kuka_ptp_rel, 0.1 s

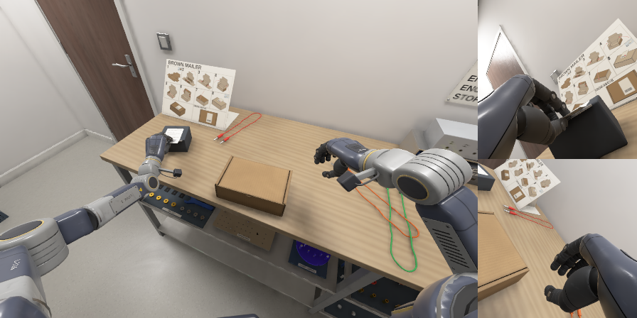R joints 83 58 -64 129 56 -75 20, 449 -268 1097, 34 6 -94, 93 16 34, 24, tips 15 27 124, 21 66 125, 4 66 126, -12 67 122, -28 69 110. L joints 35 63 -101 48 -81 -36 159, 774 238 963, 87 -8 -49, -49 5 -87, 0, tips 17 -41 123, 26 -51 125, 5 -52 124, -13 -50 121, -27 -50 110. Torso joints 608. Base. Head -5 44. Camera 114 -8 1473, 71 -6 -70, -9 -100 0

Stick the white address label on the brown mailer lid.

R: PTP_REL {A1 -0.04, A2 0.03, A3 0.00, A4 0.01, A5 -0.03, A6 -0.02, A7 0.06}
R: GRIP(24.1)
L: PTP_REL {A1 0.00, A2 0.01, A3 -0.02, A4 -0.03, A5 -0.02, A6 -0.01, A7 0.06}
